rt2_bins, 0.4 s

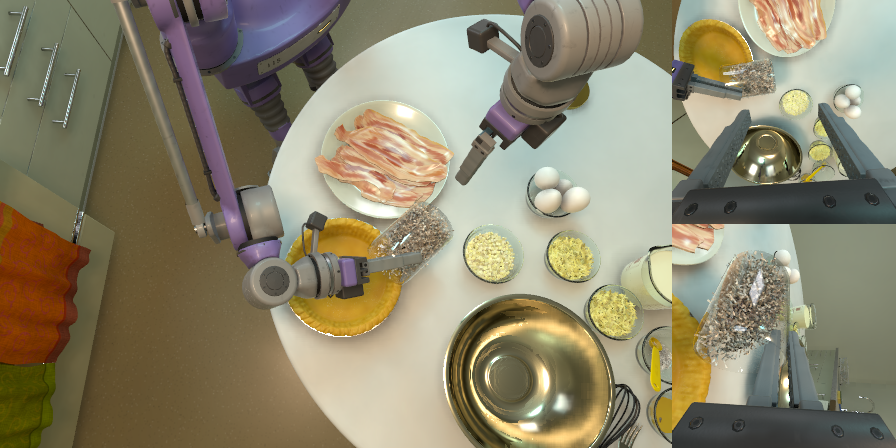R 549 -200 152, 43 84 -32, 42 13 90, 8. L 526 -81 344, 0 0 -100, 0 100 0, 80. Camera 591 -409 917, -21 20 -96, 66 75 1

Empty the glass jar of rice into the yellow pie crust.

0 130 112 131 162 129 128 255 128 128 128 128 128 128 0
